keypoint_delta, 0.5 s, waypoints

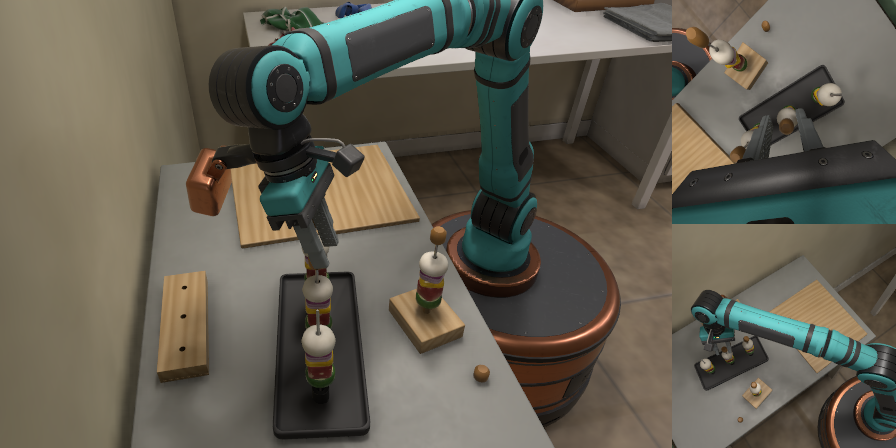R -17 449 510, 30 95 -8, -28 0 -96, 34. Camera 660, 0 63 78, 100 0 0

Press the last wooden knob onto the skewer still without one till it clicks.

R588486462478499535527499532
